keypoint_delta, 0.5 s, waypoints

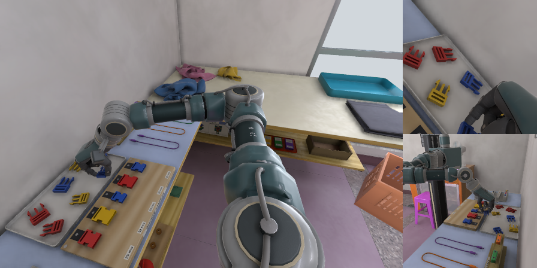R -314 448 337, -1 100 1, -100 -1 -4, 12, tips 15 28 124, 15 65 126, 6 44 68, -10 40 61, -21 40 55. Camera 509, 0 65 76, 100 0 0

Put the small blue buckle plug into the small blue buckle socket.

R572502457484499511519500485t502516496i503483495m500500495r500501496l500501496
